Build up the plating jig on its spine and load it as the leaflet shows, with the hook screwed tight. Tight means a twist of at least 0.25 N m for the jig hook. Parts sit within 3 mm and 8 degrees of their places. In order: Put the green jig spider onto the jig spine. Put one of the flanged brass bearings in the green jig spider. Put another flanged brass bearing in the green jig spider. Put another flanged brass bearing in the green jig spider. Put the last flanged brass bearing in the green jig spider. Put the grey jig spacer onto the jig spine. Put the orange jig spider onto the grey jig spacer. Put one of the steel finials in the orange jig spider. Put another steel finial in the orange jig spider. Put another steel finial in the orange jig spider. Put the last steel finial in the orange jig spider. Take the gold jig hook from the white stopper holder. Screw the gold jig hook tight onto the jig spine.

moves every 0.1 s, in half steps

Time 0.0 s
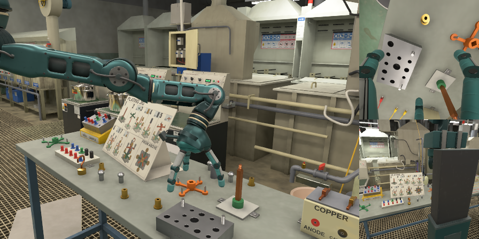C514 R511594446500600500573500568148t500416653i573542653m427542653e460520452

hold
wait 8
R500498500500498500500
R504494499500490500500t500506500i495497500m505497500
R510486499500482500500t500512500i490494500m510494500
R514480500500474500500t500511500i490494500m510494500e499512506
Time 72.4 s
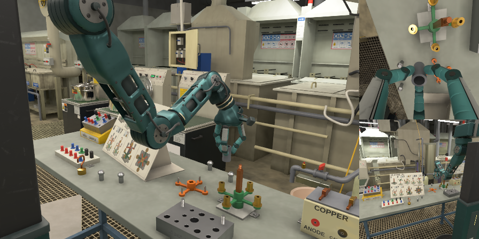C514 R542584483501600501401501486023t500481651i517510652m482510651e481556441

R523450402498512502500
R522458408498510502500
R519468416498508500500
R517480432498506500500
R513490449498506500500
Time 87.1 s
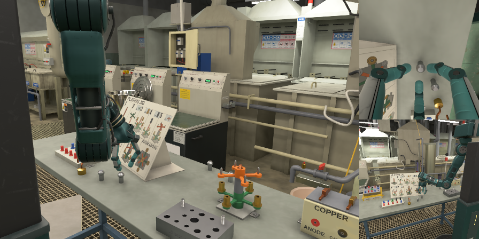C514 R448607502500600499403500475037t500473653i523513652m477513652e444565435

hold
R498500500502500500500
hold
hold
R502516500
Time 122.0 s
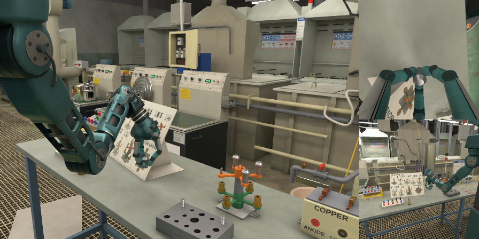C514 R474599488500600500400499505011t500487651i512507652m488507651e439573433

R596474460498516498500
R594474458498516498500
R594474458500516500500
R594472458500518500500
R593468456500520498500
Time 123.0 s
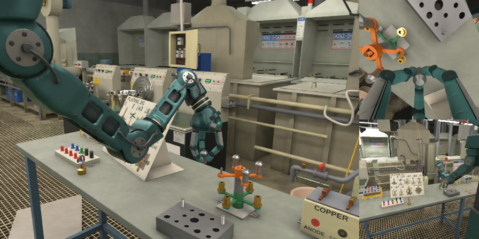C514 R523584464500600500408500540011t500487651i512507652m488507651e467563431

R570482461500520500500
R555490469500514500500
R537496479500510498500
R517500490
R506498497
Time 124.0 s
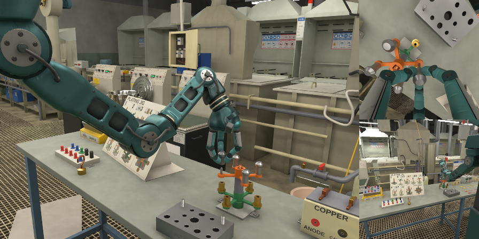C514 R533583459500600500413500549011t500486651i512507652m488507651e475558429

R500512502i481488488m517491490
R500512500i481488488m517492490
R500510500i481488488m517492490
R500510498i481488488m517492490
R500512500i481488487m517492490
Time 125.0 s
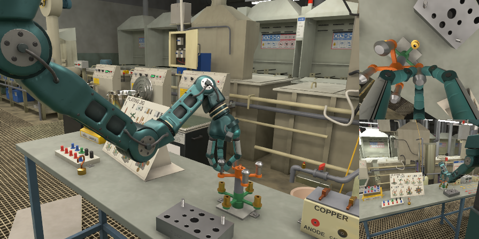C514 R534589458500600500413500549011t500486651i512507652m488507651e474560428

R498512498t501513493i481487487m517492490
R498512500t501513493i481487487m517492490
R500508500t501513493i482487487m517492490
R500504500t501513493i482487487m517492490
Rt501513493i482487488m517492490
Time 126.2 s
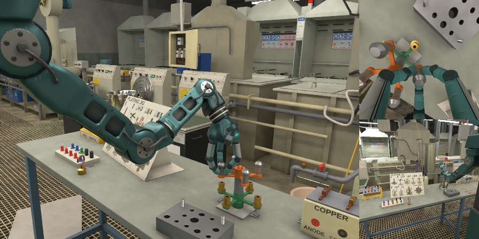C514 R534591458500600500413500549016t500484652i514508652m486508652e473561427

Rt500498499i502501499m498501499
Rt500491500i508505500m492504500
Rt500490501i509505501m491505501
Rm493504501
hold
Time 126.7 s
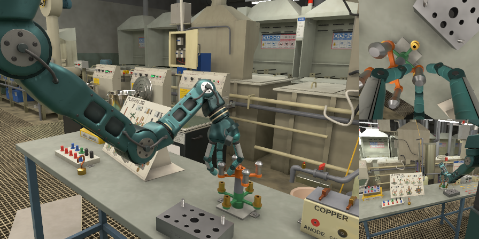C514 R534591458500600500413500549036t500474652i523513653m477513652e473562427

hold
Rt500499500
R500492500
R500478500
R498458502t500495500i504502500m496502500
R493442505500496502500t500493500i506504500m494504500
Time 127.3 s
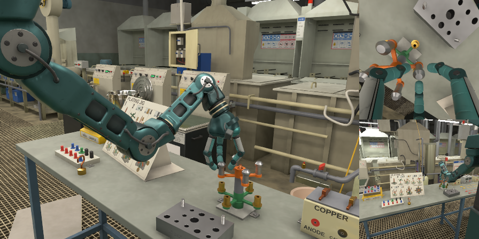C514 R533585458500600500412500548042t500470652i525514653m475515652e474560428

R482442518500490502500
R461460533498480500500
R439482548498472500500
R422502556500468500500
R416514560500468500500
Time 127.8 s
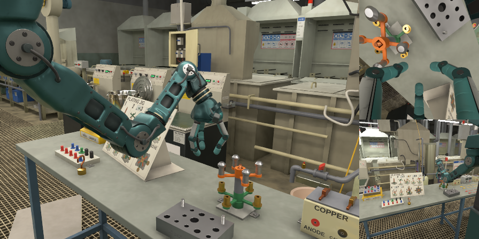C514 R519579469500600500404501528052t500466652i529517653m471517652e469560434

R412520555500470502500
R410522553500472502500
R409522551500474500500
R407522550500476500500
R407520548502478502500
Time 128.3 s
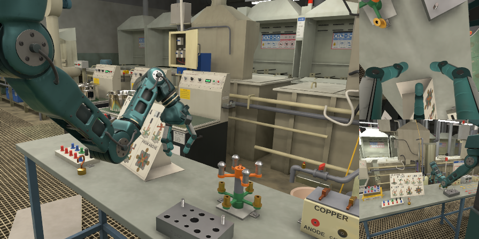C514 R495585483501600499400501504052t500466652i529517653m470517652e454566437

R405518546502478502500
R405516544500478500500
R404516542500480500500
R404514542500480502500
R402514542500480502500
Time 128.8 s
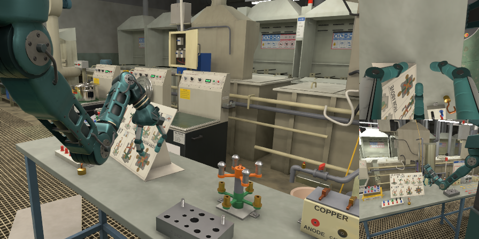C514 R470589494500600499401500485052t500466652i529517653m470517652e440569439

R402514542500482500500
R402514542502482500500
R402512540502480502500
R402512540500480502500
R402512540500480500500
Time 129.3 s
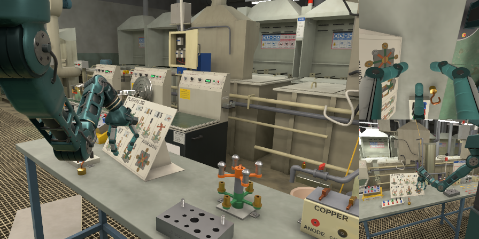C514 R444592505501600499405500468052t500466652i529517653m470517652e428568442

R402512540500480500500
R400512539502480502500
R402512540502482502500
R402512538500482500500
R407512536500482500500
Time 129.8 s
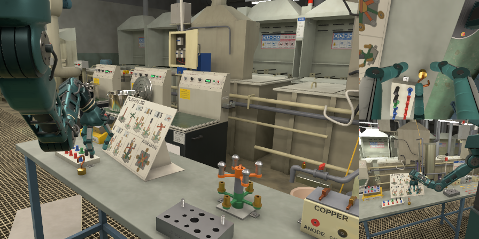C514 R418596515501600499412500452052t500466652i529517653m470517652e415562446

R413510533502482502500
R428508527502486502500
R449506520502490500500
R468504512502492500500
R487500506
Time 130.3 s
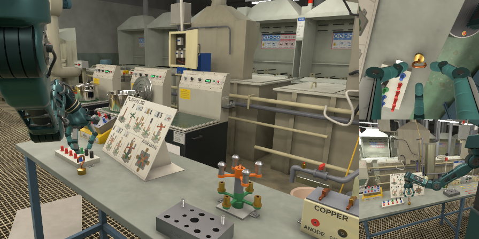C514 R403598521501600500418500443052t500466652i529517653m470517652e407557450

hold
hold
hold
R500514498
R500530498
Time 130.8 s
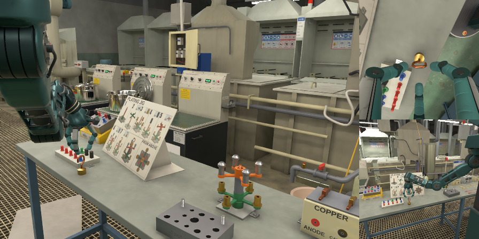C514 R403599521500600500418500443052t500466652i529517653m470517652e407557449

R502546498
R502556498
R500562500
R500562500
R500556500
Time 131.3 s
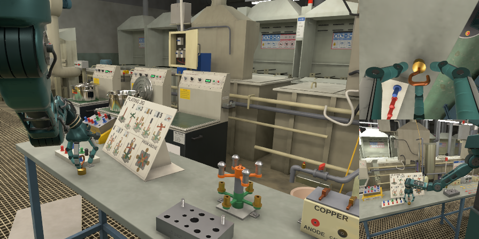C514 R403614521500600500418500443052t500466652i529517653m470517652e407559448

R500548500t500503500i497498500m502499500
R500536500t500508500i492495500m507496500
R500524500t500512500i489494500m510494500
R500512500t500511500i490494500m510494500
Rt500505500i495497500m505497500
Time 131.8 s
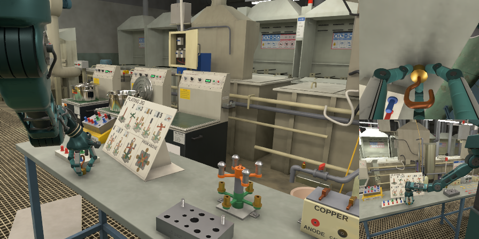C514 R403621521500600500418500443030t500477653i520511653m479512653e407559448

Rt500501499i498499499m501499499
Rt500508496i489493494m510494495
R500498500t500515493i481489489m519489490
R502482500t500520490i475485484m525486485
R506464497t500521490i474485484m525485485
R528450488500502502500i474485484
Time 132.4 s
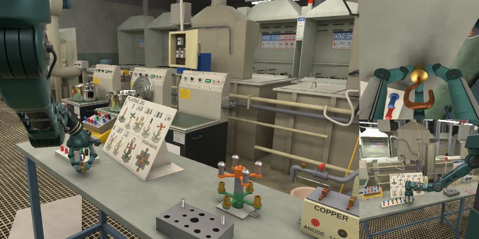C514 R404618521500600500418500443026t500479652i518511652m481511652e408560447

R551444478500504502500m525485485
R575446469500506500500
R592452464500506500500
R598462460498506500500
R600466461498506500500
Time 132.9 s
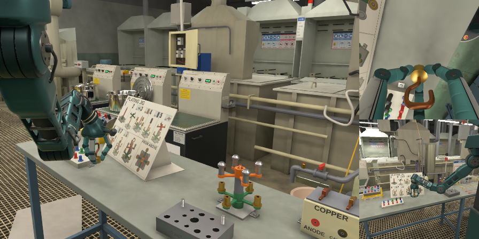C514 R423605513499600500415500447026t500479652i518511652m481511652e418568441

R598468460498506500500
R600470461498508500500
R600472461500508498500
R600472459500506498500
R600472459500506500500
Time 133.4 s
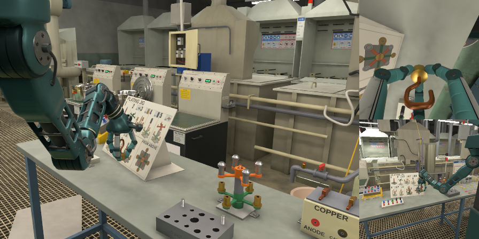C514 R449598502500600500412500452026t500479652i518511652m481511652e430572436

R600472459498506500500
R600472461498508500500
R602472461500508498500
R600472461500506498500
R600472459500506500500
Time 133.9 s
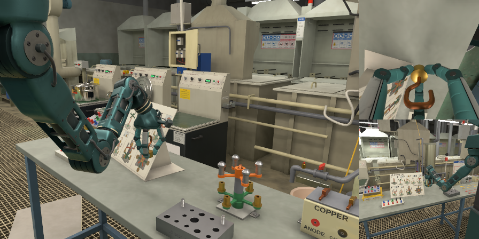C514 R476591492500600500409500457026t500479652i518511652m481511652e443572434

R600472459500506500500
R600472461500506500500
R600472461498508498500
R600474459498508498500
R600474459500506500500
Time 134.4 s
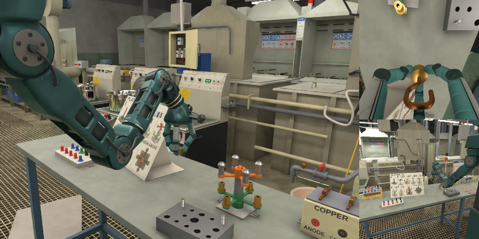C514 R502584481500600499407499463026t500479652i518511652m481511652e458568432

R600474459500506500500
R600476457500506498500
R600478457500506498500
R599482454500506498500
R597490452
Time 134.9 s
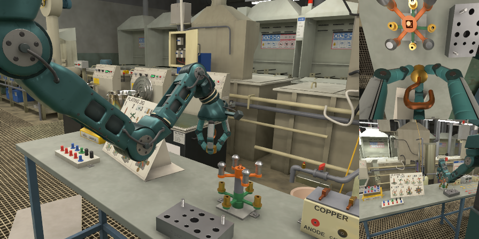C514 R529578470499600499405499468026t500479652i518511652m481511652e473560429

R589502453
R578510456502502500500
R557514463
R538512475500500498500i474484484
R518506488i474484484
